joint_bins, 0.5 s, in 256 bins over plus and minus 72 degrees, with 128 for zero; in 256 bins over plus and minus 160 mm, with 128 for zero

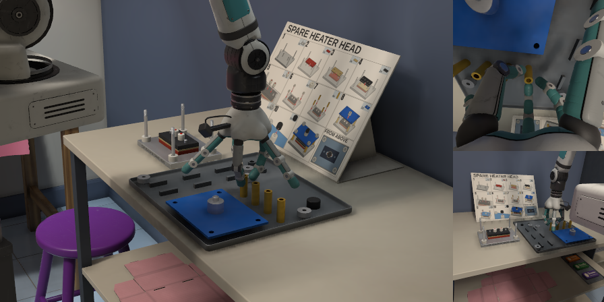R joints 13 42 117 0 21 -44, 495 -95 49, 0 0 -100, 86 51 0, 27, tips 0 -21 147, 113 -36 130, 13 17 147, -12 17 147, -112 -36 130. Torso joints 780. Base. Camera -484 -1125 645, 63 69 -36, 74 -67 1

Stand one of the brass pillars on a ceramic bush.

128 128 128 128 128 128 25 128 132 128 128 128 128 126 124 128 130 124 128 128 128 128 128 128 128 128
